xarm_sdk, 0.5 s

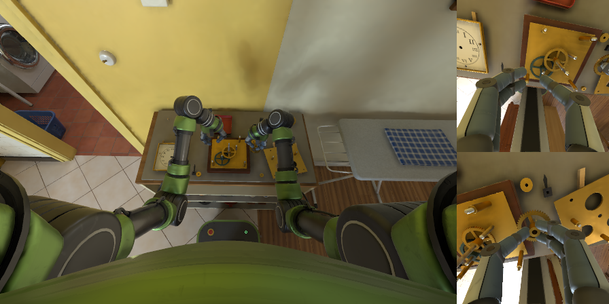R 517 -134 104, 0 -2 -100, -17 -98 2, 7, tips 0 -12 145, 12 12 146, -12 11 146. L 499 66 187, -1 1 -100, 5 -100 -1, 21, tips 0 20 145, 12 -18 147, -12 -18 147. Base. Head 0 63. Camera 97 -1 863, 45 0 -89, 0 -100 0
right.set_servo_cartesian([516.6, -134.2, 104.3, 179.0, -0.2, -9.9])
right.set_gripper_position(47)
right.move_thumb(0.0, -12.4, 144.9)
right.move_index(11.5, 12.3, 146.1)
right.move_middle(-11.5, 11.0, 146.3)
left.set_servo_cartesian([498.7, 65.9, 187.0, -179.7, 0.4, 2.9])
left.set_gripper_position(140)
left.move_thumb(0.0, 19.6, 145.2)
left.move_index(11.5, -18.4, 146.8)
left.move_middle(-11.5, -18.1, 146.9)
base.move(0.0, 0.0, 0.0)
head.move(0.0, 63.0)

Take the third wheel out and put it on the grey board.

right.set_servo_cartesian([514.0, -159.9, 56.0, 178.5, -0.7, -9.9])
right.set_gripper_position(0)
right.move_thumb(0.0, -7.4, 142.9)
right.move_index(11.5, 7.0, 144.3)
right.move_middle(-11.5, 6.0, 145.3)
left.set_servo_cartesian([503.2, -6.9, 178.9, -180.2, 0.2, -1.0])
left.set_gripper_position(139)
left.move_thumb(0.0, 19.9, 145.3)
left.move_index(11.5, -18.9, 146.3)
left.move_middle(-11.5, -18.2, 147.1)
base.move(0.1, 0.2, 0.0)
